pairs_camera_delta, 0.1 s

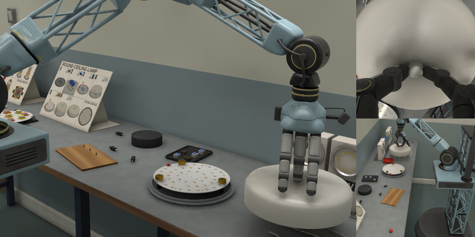R 288 124 1090, -1 96 27, -27 26 -93, 19, tips 0 -22 176, 30 105 172, 0 20 178, -30 101 173. Camera 570, 2 -96 -27

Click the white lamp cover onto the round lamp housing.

position x=-44 y=-23 z=+39 rotation rx=+0.2 ry=-4.5 rz=-0.7 grip=-14 thumb thumb_x=+0 thumb_y=+21 thumb_z=-9 index index_x=+0 index_y=-4 index_z=+2 middle middle_x=+0 middle_y=-31 middle_z=-15 ring ring_x=+0 ring_y=-6 ring_z=+3
